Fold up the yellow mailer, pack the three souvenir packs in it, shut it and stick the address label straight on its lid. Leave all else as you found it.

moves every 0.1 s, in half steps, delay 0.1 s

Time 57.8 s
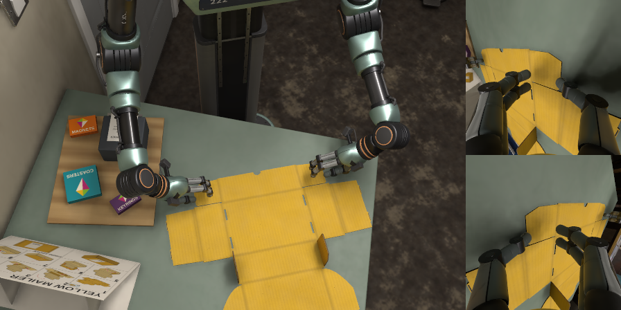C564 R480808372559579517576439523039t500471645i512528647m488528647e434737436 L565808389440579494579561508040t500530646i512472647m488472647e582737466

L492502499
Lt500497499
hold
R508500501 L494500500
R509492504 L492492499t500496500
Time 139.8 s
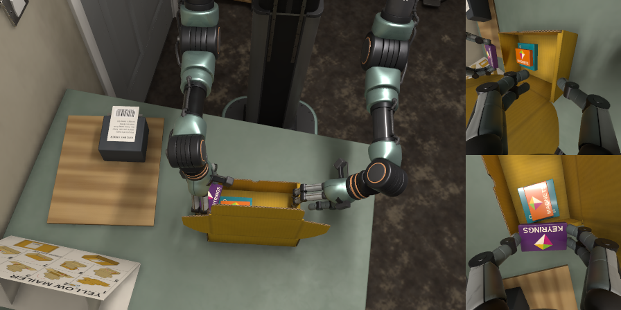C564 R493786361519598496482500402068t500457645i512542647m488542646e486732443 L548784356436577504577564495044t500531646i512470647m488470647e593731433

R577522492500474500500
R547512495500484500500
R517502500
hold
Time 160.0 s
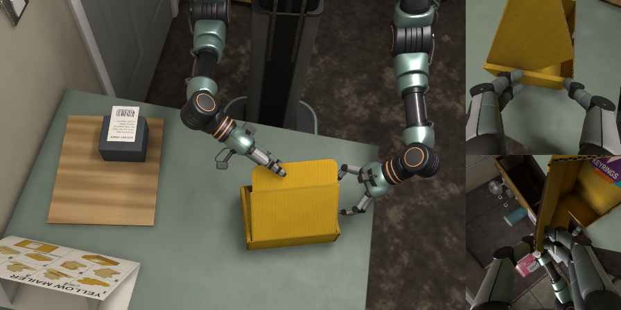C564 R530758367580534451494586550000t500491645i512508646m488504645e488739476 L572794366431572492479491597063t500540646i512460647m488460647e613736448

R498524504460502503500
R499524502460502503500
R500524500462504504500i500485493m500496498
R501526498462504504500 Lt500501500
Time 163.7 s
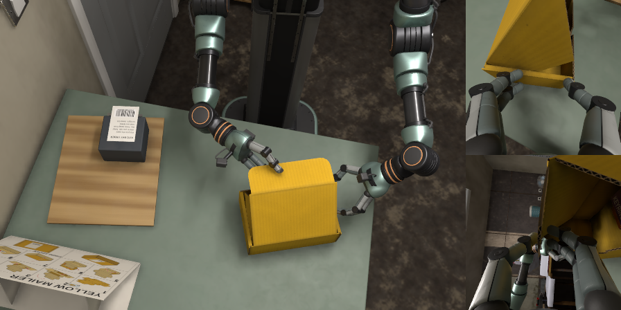C564 R529768371576499435492599489015t500483645i512515647m488514646e488738482 L572795366431572490478493597063t500541646i512460646m488460647e613736449

R495500502t500498500i500503500m500504500
R475504520
R452508539498498499500t500496500i500504500m500505500 Li500495502
R443502544490492504500
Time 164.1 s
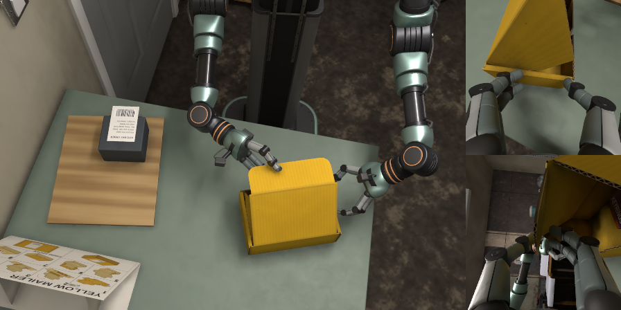C564 R525769374576499436492599489020t500480645i512518647m488518646e484738485 L572795365431572490478492597063t500541646i512460646m488460647e613736449

R447492535480486513500t500497500i500503500m500504500
R456480523468478520500t500499500m500502500
R465472512462472525500t500498500i500503500m500503500 Li500495501
R473470504456470528500
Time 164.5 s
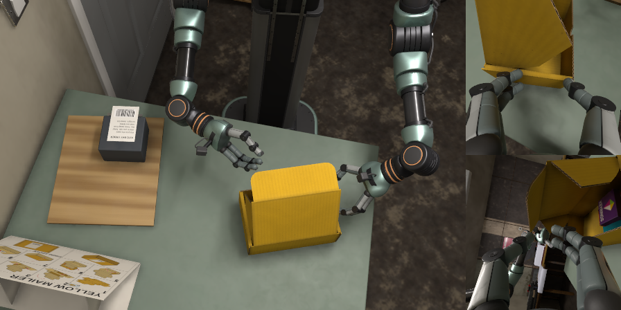C564 R515766381584497446484594470027t500477645i512521647m488521647e471738485 L572794366432572490478493597064t500541646i512460647m488460647e613736449

R478472502456468530500t500498500i500503500m500502500
R486474498456468528500
R490476494456468528500t500498500i500502500m500502500
R496478488456468528500
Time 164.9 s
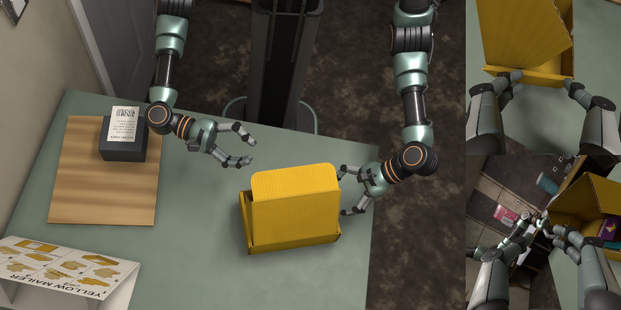C564 R511761382595502468477574436031t500475645i512524647m488523647e464737475 L572795366432572490478493597063t500541646i512460647m488460647e613736449

R502480486458468528500t500498500i500502500m500503500
R505480483456468528500t500498500m500502500
R508482480456470528500t500497500i500503500m500503500
R513484477458470528500t500498500
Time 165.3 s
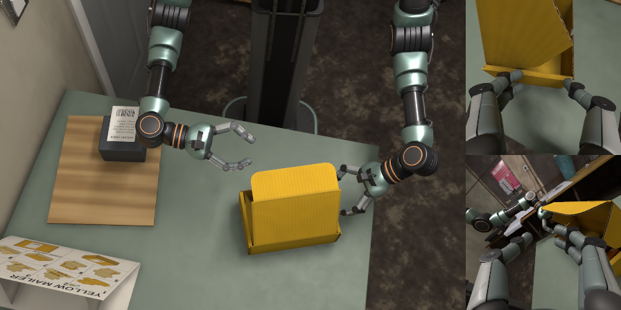C564 R511757379598515488483544412035t500473645i512526647m488526647e464736463 L572795366432572490478493597063t500541646i512460646m488460647e613736449

R517484474458470528500t500498500i500503500m500502500
R518488477464474524500
R518492477470478520500t500498500i500502500m500502500
R520494478473480519500
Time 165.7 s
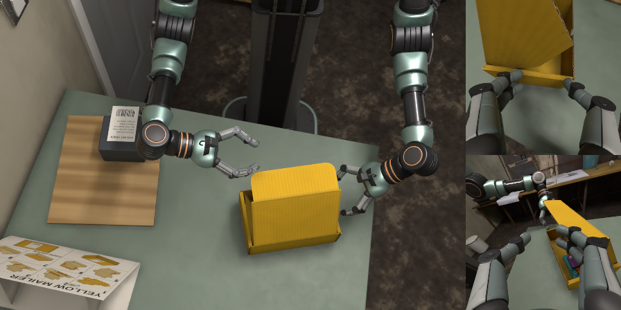C564 R515754375595532501497514401040t500471645i512529647m488528647e468734451 L572795366432572490478493597063t500541646i512460646m488460647e613736449

R520494478474482517500t500497500i500502500m500503500
R522494477474482517500t500498500
R526496474474480517500t500497500i500502500m500504500
R526498472474480517500i500502500
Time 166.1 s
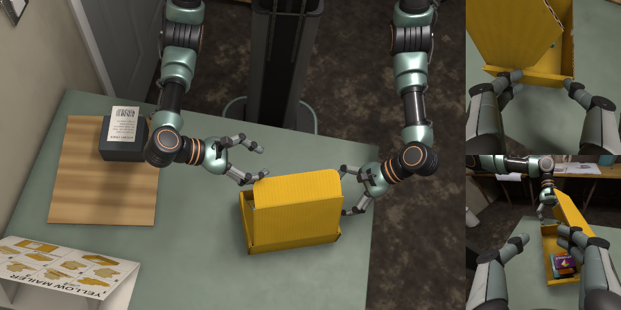C564 R519754370589545507511494401045t500468645i512530647m488530647e475732443 L572795366432572490478493597063t500541646i512460646m488460647e613736449

R526498472474482517500t500498500i500503500m500503500
R528498474474482517500m500503500
R527496476476482516500 Li500494502
R517498485485490511500
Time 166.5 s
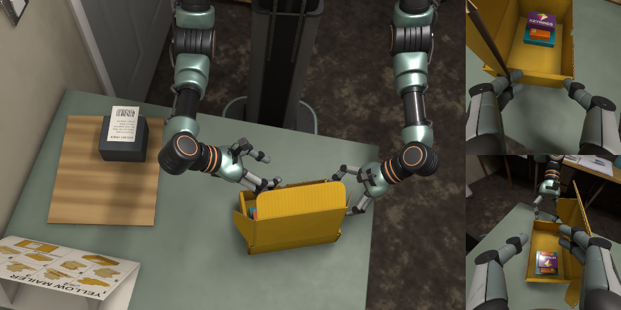C564 R525754364581557509527477406049t500467645i512533647m488533647e483729437 L571795366432572490478493597063t500541646i512460646m488460647e613736449

hold
R500500500
Li500493501
hold
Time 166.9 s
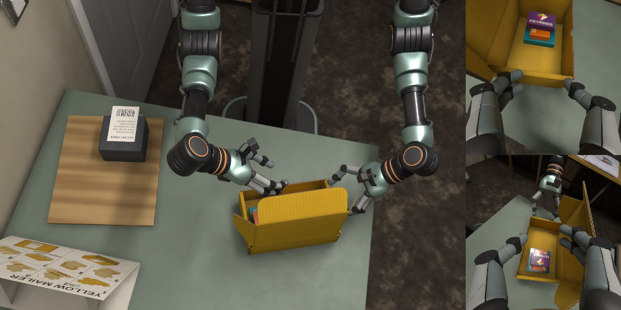C564 R526754363579560508530474408050t500466645i512533647m488534647e484729436 L571795366431572490478493597063t500541646i512460647m488460647e613736449

Rm500500499
R499500497
R499502497
Rm500500501
Rm500500501
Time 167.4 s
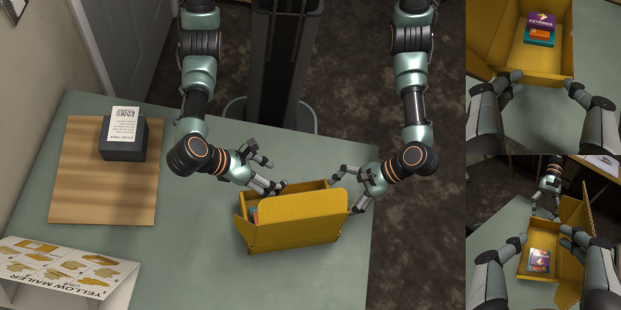C564 R526754362579560508530474408050t500466645i512533647m488534646e484729436 L571795366431572490478493597063t500541646i512460647m488460647e613736449

hold
Rm500499500
R483498504502504501500t500502500i500498500m500498500 L511504509t500498500i500500501m500502500
R452496511505512504500t500507499i500494499m500495499 L531484515508496497500t500492499i500505500m500506500
R439498506510526508500t500512498i500490498m500491498 L544458509506486496500t500488498i500511498m500509499
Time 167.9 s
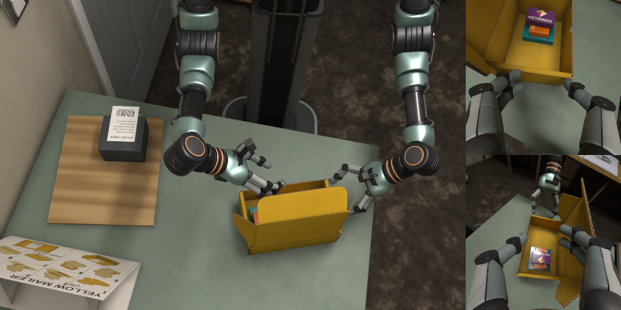C564 R521754363579561506526476407046t500468645i512531647m488532647e480730438 L575794367432573491477490597061t500539646i512459647m488462647e615736451

R446502489514544512500t500516496i500487497m500487497 L554444505502476494500t500483497i500515497m500513498
R459506475520554515500t500512497i500490498m500490498 L551440501503470493500t500499501i500502500m500502500
R464508466520556515500t500510498i500491499m500491499 L543438494504464491500t500501501i500501501m500501501
R467510465519554516500t500503500i500496500m500496500 L531440489502462490500t500497500i500503500m500504500
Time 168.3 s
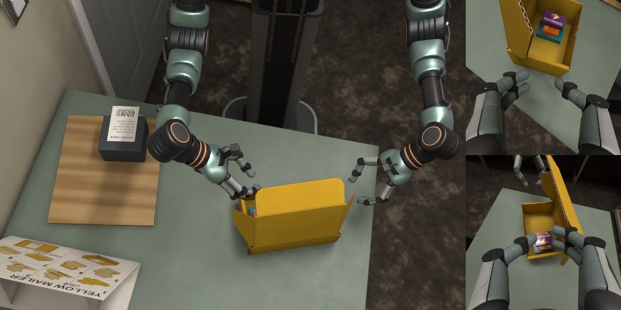C564 R511755357571569487492490401018t500484642i512519644m488520644e475732442 L585781366440577479456490589044t500530645i512468646m488469646e625735458

R467512465519554516500t500491504i500505503m500505503 L516440487501462492500t500499500i500501500m500501500
R470510468516548513500t500491504i500505503m500504503 L500444485501466492500t500494499i500504499m500504499
R473506476513540512500i500504502 L490448487503470493500t500502501i500500501m500499501
R477504478511536511500t500501500i500499500m500499500 L482452486503472493500t500497500i500503500m500503500
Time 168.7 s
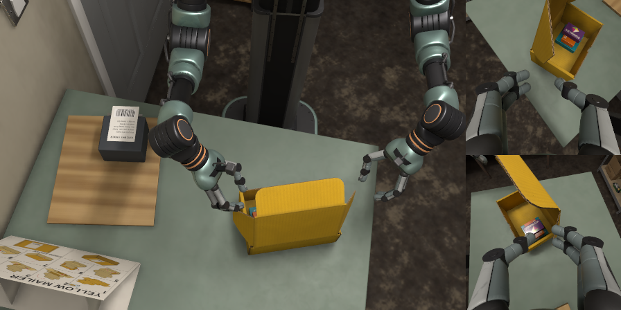C564 R504758350556579474458500409028t500477645i512522647m488522647e477732442 L587769362453581466434492574037t500526644i512471646m488472646e625735461

R479504478511534511500t500507498i500494498m500495498 L477458488500476494500t500499501i500502501m500502501
R484504485510526508500t500502499i500497499m500497499 L472462489500478494500t500496500i500504500m500505500
R493500495t500506499i500495499m500494499 L469462485502478494500t500496500i500504500m500505500
Rt500498501i500502501m500501501 L474470489502482496500i500505500m500505500
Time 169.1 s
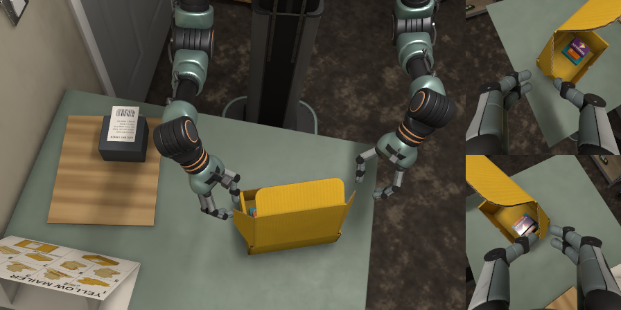C564 R501759346546584470442503419020t500481644i512518646m488518646e479731441 L582761359463583459421495561031t500523645i512474646m488476647e612738458

Li500505500m500504500
L497496501i500504500
Lt500496499m500503499
Lt500500501m500501500
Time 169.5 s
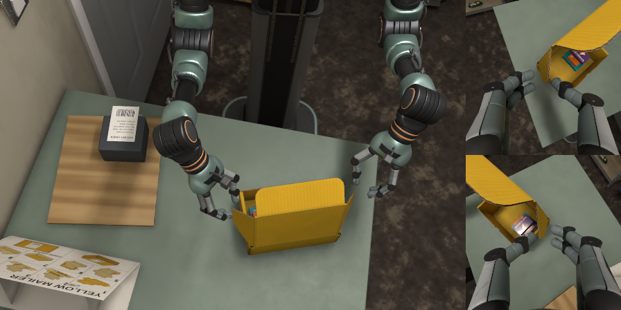C564 R500759346546584470442502418023t500480645i512520647m488520647e479731441 L580759358465584458419495558025t500521645i512479646m488480646e608738457

Lt500496499i500503499m500504499
Lt500501501i500501501m500499501
R498498504
Lt500502501i500499501
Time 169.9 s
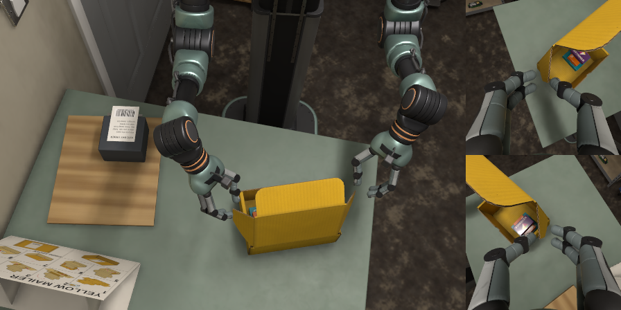C564 R500759346546584470442502418023t500480645i512520647m488520647e479731441 L580759358465584458419495558022t500520645i512480647m488481647e608738457

Lm500499500
hold
hold
R506516500497500501500i500499500m500499500 L492514499499500497500i500501500m500501500
R514532497 L485530494497498497500t500499500i500502500
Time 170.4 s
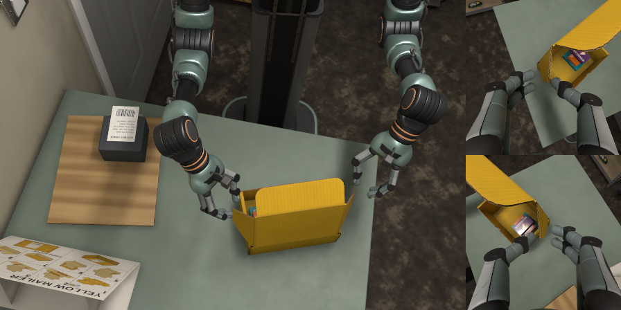C564 R501760346546583469442501418023t500480645i512520647m488520647e479731441 L580761358466584458419496558024t500521646i512480647m488480647e606738457

R519536495497502501500t500503499i500497499m500497499 L481536492496498498500
R519534495t500501500i500499500m500499500 L484536491496498498500
R519536495497502503500t500503499i500497499m500497499 L486536492496498498500t500499500m500501500
R519534497495502502500t500507498i500494498m500494498 L485532494496498498500
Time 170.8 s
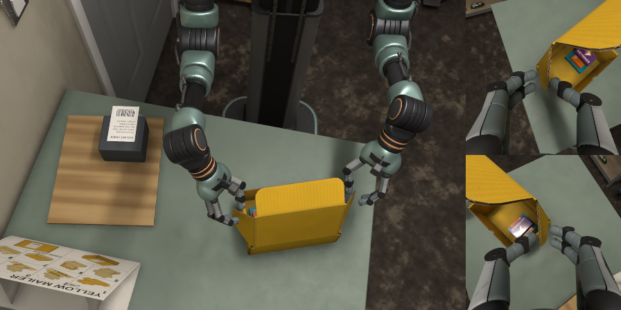C564 R505769344544583467441500419020t500481645i512518646m488518646e484732442 L576769355468583455418499557021t500520646i512482647m488481647e600738459

R512520498t500499500i500501500m500501500 L491520496
Rt500502500i500498500m500499500
Rt500496502i500503502m500503502 L499498502
Rt500501501i500498501m500498501 Lt500496500i500505500m500504500
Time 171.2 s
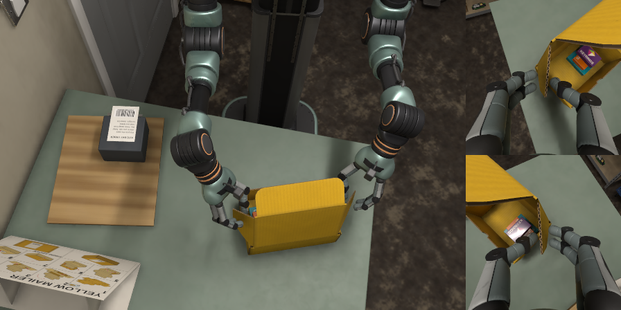C564 R506772344544583466441498419016t500483644i512516646m488516646e485732443 L575772355468583454418499557021t500519646i512482647m488482647e598738460

Rt500503501i500496501m500497501 Lt500495500i500506500m500505500
Ri500495500m500495500 Lt500495500i500506500m500505500
Rt500504500i500494500m500495500 Lt500495500i500506500m500505500
R501498503t500505500i500494500m500495500 Lt500495500i500506500m500505500
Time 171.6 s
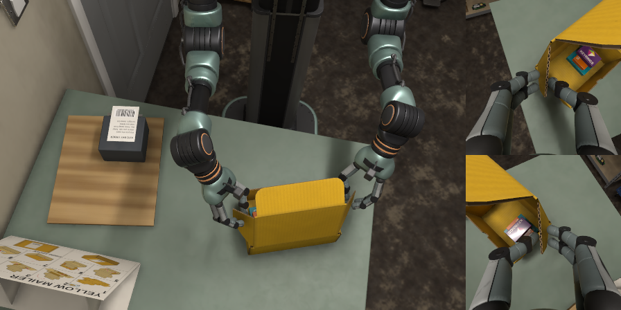C564 R506772344544583466441498419009t500486645i512512647m488513647e485732443 L575772355468583454418499557010t500514646i512488647m488487647e598738460

Rt500505500i500494500m500495500 Lt500495500i500506500m500505500
Rt500505500i500494500m500495500 Lt500495500i500506499m500506500
Rt500505500i500499499m500494500 Lt500495500i500505499m500506500
Rt500502499i500497498m500498499 Lt500499499i500503499m500501499
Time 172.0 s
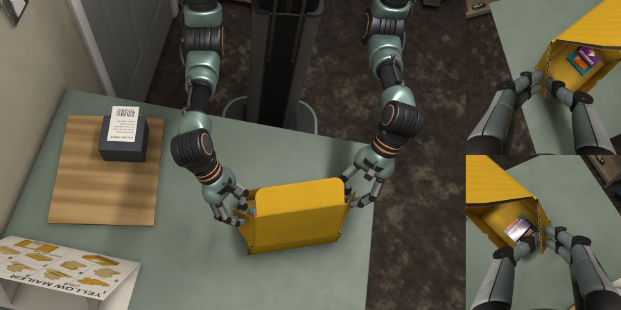C564 R506771344544583466441498419001t500491646i512508647m488508648e485732443 L575772355468583454418500557000t500509646i512493647m488492648e598738460

Rt500508496i500492496m500494497 Lt500493496i500507497m500505497
Rt500513492i500487494m500490494 Lt500487493i500511495m500509495
Rt500515492i500487494m500488494 Lt500484491i500513493m500512494
R500498504503502499500 Lt500485492i500513494
R505496509508512497500 L497496503507492505500m500511495
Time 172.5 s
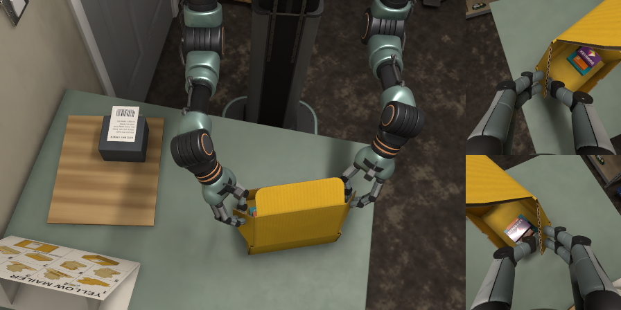C564 R507772344544583466440499420000t500492645i512507646m488507646e485732443 L575772355468583454418500557000t500508645i512494646m488493646e598738460

R511496511516522493500i500488495 L494496504513482510500
R513496512521528491500 L492496503516478513500
R514496512522528489500 L490496504516476515500
R514498512520528489500 L490498504517476518500
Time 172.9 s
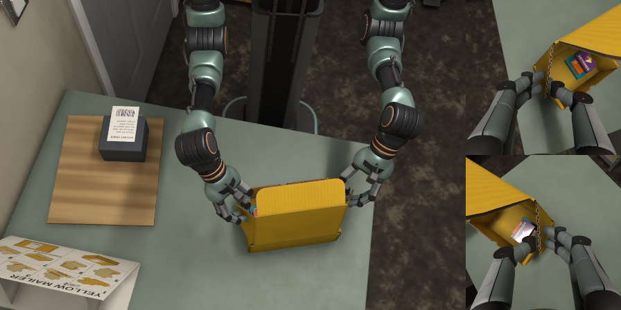C564 R509771346543585469427513433000t500492645i512507646m488507646e488732443 L573771355468585459410487542000t500508645i512494646m488492646e597738457

R514498512520528489500 L489498506517476518500
R514500512520528487500 L489498506517476518500
R514500512520528487500 L489500506517474518500
R514500512520528487500 L490500504515474517500
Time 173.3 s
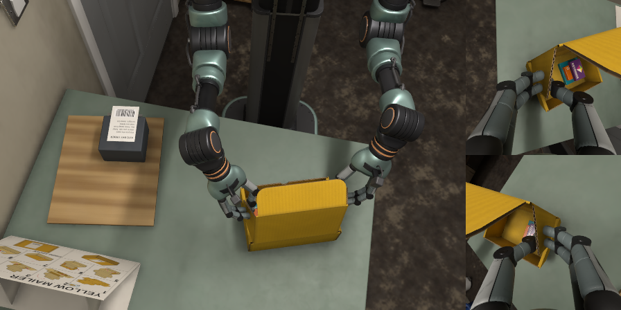C564 R511771348544585472416528454000t500491645i512506646m488507646e489732443 L571771356464585462407470522000t500509645i512494646m488492646e597738456

R517500511519528486500 L488498504513474516500
R517500511516528487500 L488500502512474518500i500510496
R516502513514528486500t500516492i500489496 L488502504510474517500
R513510520501520487500 L490510515497482512500
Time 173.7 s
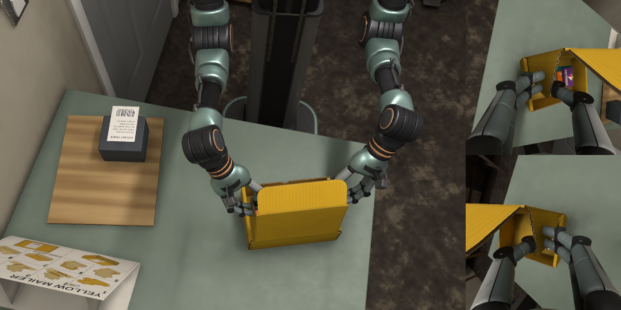C564 R514771350546584472411540477000t500490645i512506645m488507646e491733445 L569771356462584462409459500000t500510645i512494646m488492646e596738457

R510520530487512488500 L489518526486488507500
R505528536480504490500 L490526535477496504500
R502534538477498493500 L492532536474502500500
R501538535476494495500 L495536533475504498500
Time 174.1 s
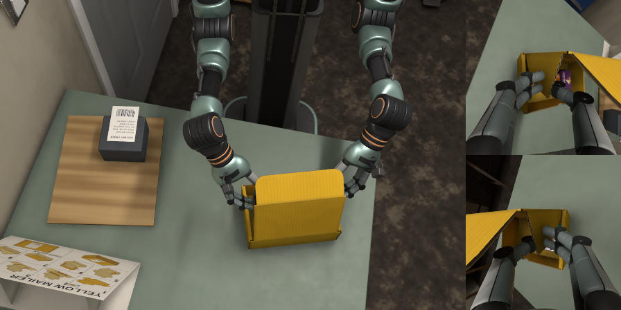C564 R514776356548576457413542476000t500490646i512507646m488507646e491737460 L567776362462576447410457502000t500510645i512494646m488492646e593738472

R499542530477492497500 L499538530477506497500
R498546527477490499500 L500542528479510494500
R497546524477488504500t500517491i500490497 L501544524478512491500
R494548519479484509500 L504546521479514487500
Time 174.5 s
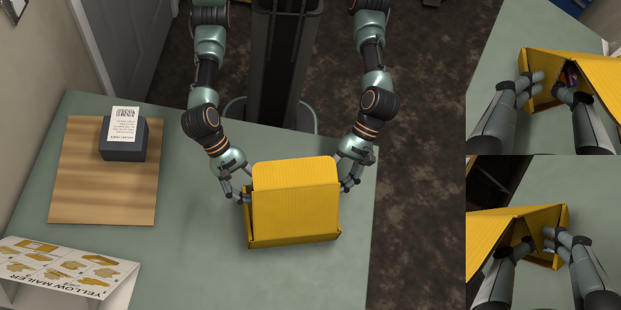C564 R513783361551567446414536464000t500490646i512507646m488507646e489739471 L567783367463568436408463514000t500510645i512494646m488493646e592737483

R494546515481484510500 L506544517483514484500
R497530507489490506500 L503528510491510490500
hold
hold
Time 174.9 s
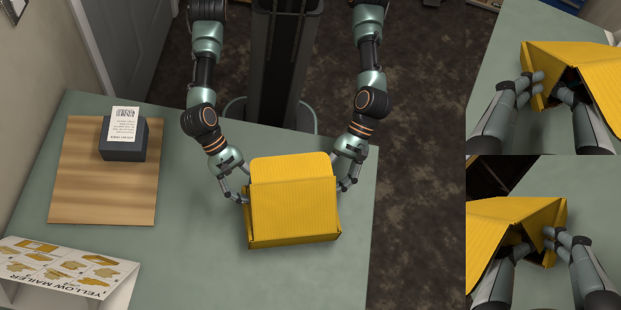C564 R512788363551564442415528456000t500490646i512507646m488507646e487739475 L568789370464564432407472523000t500510645i512494646m488494646e593736487

R500508500
R501500498500500500500 L501500498500500500500t500482491i500509497m500509496
hold
hold
hold
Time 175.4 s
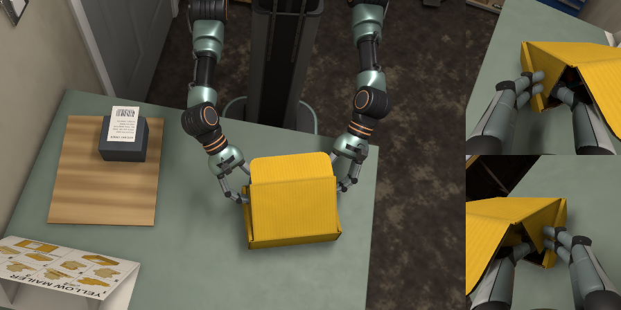C564 R512788363550564441414527456000t500490645i512507646m488507646e488739475 L568789369465564432407472522000t500510645i512494646m488494646e592736487

R500500500500500500500 L500500500500500500500
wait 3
Ri500491497m500490496
Rt500508496i500496499m500495498 Lt500492496i500504499m500504498
Rt500499500i500500501m500501500 Lt500501500i500500501m500499500
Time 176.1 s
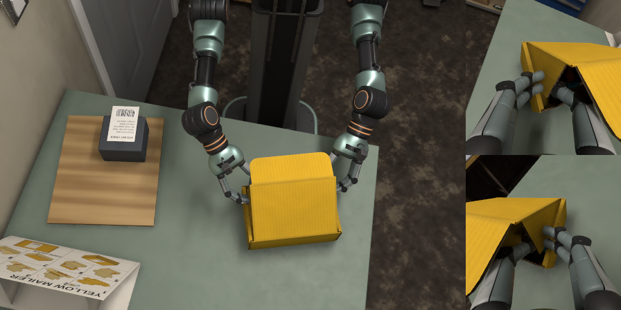C564 R512788363550564441414527457000t500489646i512507646m488507646e488739476 L568788369465564431406472522000t500511646i512494646m488493646e592736487

Rt500498500i500502500m500502500 Lt500502500i500498500m500498500
Rt500498500i500503500m500503500 Lt500502500i500497500m500497500
Rt500497500i500505500m500504500 Lt500503500i500496500m500496500
Rt500495499i500508500m500506500 Lt500505499i500492500m500494500
Rm500506500 Lt500504500i500491501m500494501
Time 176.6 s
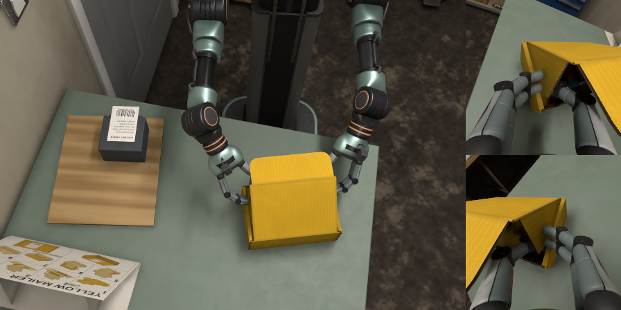C564 R512788363550564441414527457007t500486646i512510646m488510646e488739475 L568789369465564432407472522007t500514646i512491646m488490646e592736487

Rt500498500 Lt500502500i500492501
Li500497500
Rt500499500i500502500m500503500 Lt500501500i500499500m500498500
R498488516502496501500t500497500i500503501m500504501 L500488517502504501500t500503500i500498500m500496500
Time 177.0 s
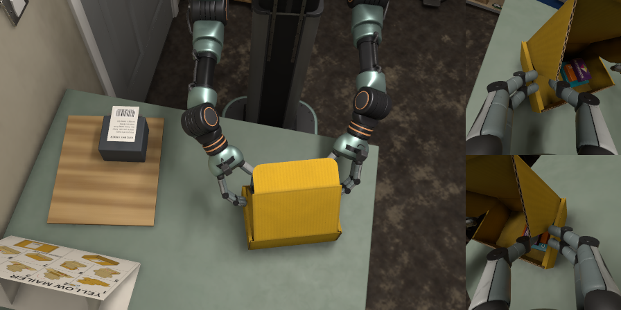C564 R512788363550564442414527456015t500483646i512516646m488515646e488739476 L568789369465564432407472522016t500517646i512483646m488485647e592736487

R493474538504494500500t500499500i500501501m500502501 L499472539t500501500i500500501m500498500
R473464539502494501500t500494500i500506500m500506500 L521464545502504501500t500504500i500496500m500495500
R443460522498494499500t500498500i500502500m500502500 L553464534500506500500t500501500i500499500m500499500
R440456504496486500500t500491500i500509500m500508500 L555478514499514497500t500505500i500495500m500494500
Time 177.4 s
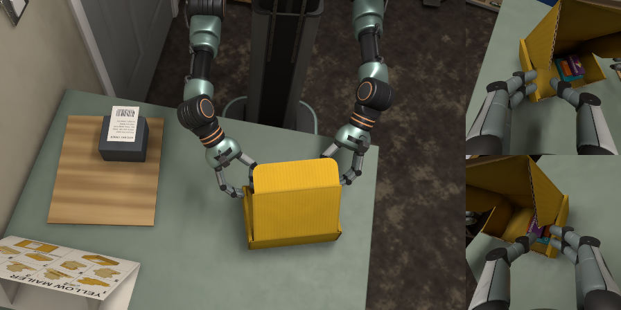C564 R508783369552565444416528454023t500479645i512519647m488520647e480739481 L571783376462565434407471524022t500520646i512481647m488481647e599734494

R461452491490476503500t500496500i500504500m500503500 L533494494498526495500t500501500i500499500m500499500
R480452485486468503500t500492500i500509500m500509500 L510504485498534495500t500506500i500494500m500494500
R487454488486466503500t500496500i500504500m500504500 L502506486498536495500t500502500i500499500m500499500
R489454491485466505500t500492500i500508500m500509500 L500506489496536494500t500507500i500493500m500493500
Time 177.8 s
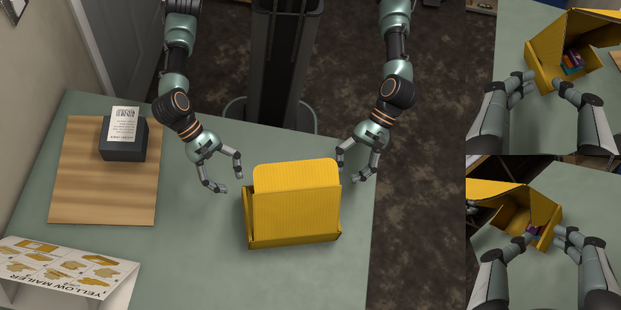C564 R500773367561562450426522436037t500472646i512526647m488526647e467737475 L577782375452566442413475543029t500524646i512478647m488477647e614736487

R490452494485466505500t500492500i500509500m500509500 L499504491496536494500t500502500i500499500m500499500
R493464497488476502500t500493500 L500504489499536493500t500506500i500493500m500493500
R498484499496490500500 L501506487499536493500t500501500i500499500m500499500
Ri500502500 L500506489496536494500t500506500i500493500m500493500
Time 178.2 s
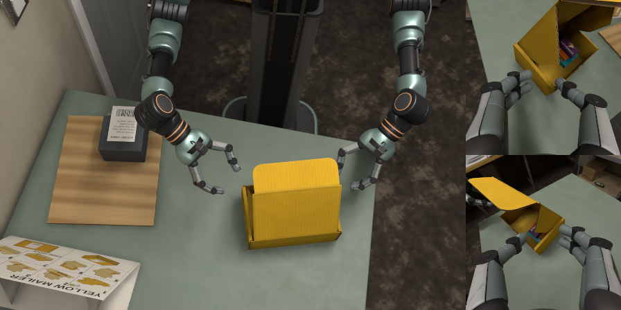C564 R498765366569559458440514421053t500464646i512535647m488535647e461736470 L576784373441567455427480566039t500529646i512473647m488473647e619737476

L500506489496534494500t500501500i500499500m500499500
L500506489498536495500t500507500i500493500m500493500
L498506488499536493500t500501500i500499500m500499500
L499506487497536492500t500507500i500493500m500493500
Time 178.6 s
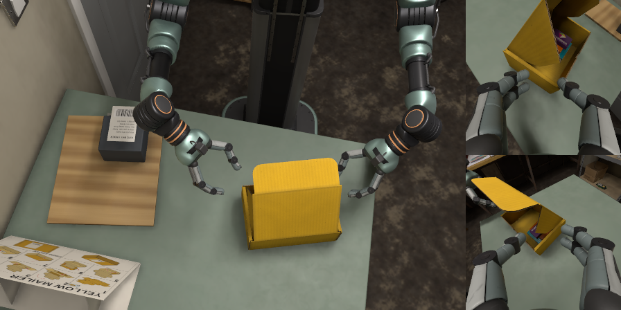C564 R498764366569559458440514421055t500463646i512536647m488536647e462736470 L576786370434569471447485583048t500533646i512469647m488468647e620737465

L498504488498534495500t500501500i500499500m500499500
L498504488498534495500t500507500i500492500m500493500
L498506488497536492500
L499504493498526495500m500495500
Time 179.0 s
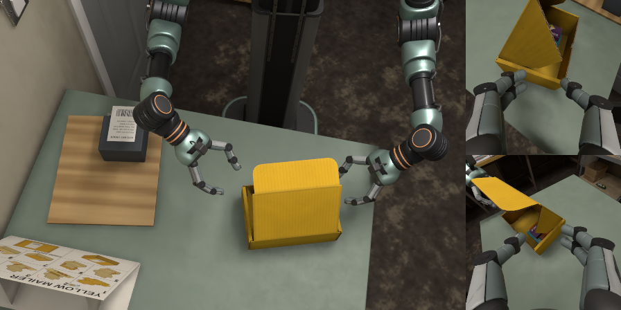C564 R498764366569559458440514421055t500463646i512536647m488536647e462736470 L576787368432572487470489595057t500538646i512464647m488464647e618736453

L499498497501512498500
hold
hold
hold
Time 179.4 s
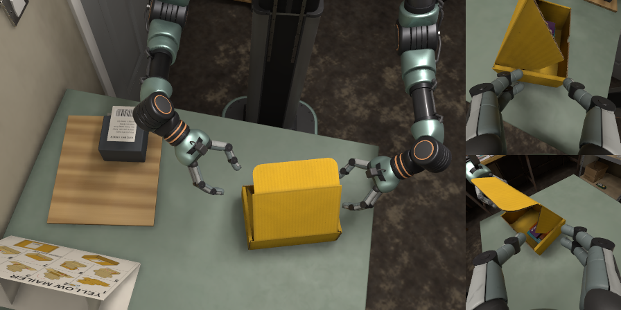C564 R498764366569559458440514421055t500463646i512536647m488536647e462736470 L575788367432573493479489597063t500541646i512460647m488461647e617736450

hold
R495476491490480503500 L489512500
R493452484481458503500t500501500i500499500m500499500 L481526499
R503450482479450504500 L482528497
